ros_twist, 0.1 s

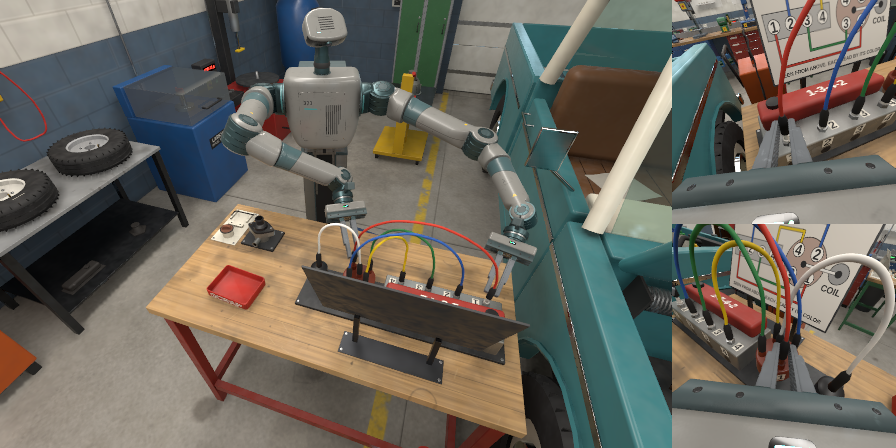R 710 96 173, 86 15 -49, 17 -98 0, 17. L 841 492 145, 72 -50 -48, -57 -82 -1, 17. Base. Camera 1394 22 915, -74 2 -67, 3 100 0

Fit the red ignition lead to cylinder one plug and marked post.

right_twist: {linear: {x: -0.002, y: -0.001, z: -0.052}, angular: {x: 0.00, y: 0.00, z: 0.00}}
right_gripper: {position: 0.000}
left_twist: {linear: {x: 0.002, y: 0.000, z: -0.053}, angular: {x: 0.00, y: 0.00, z: 0.00}}
left_gripper: {position: 0.000}
cmd_vel: {linear: {x: 0.000, y: 0.000}, angular: {z: 0.00}}
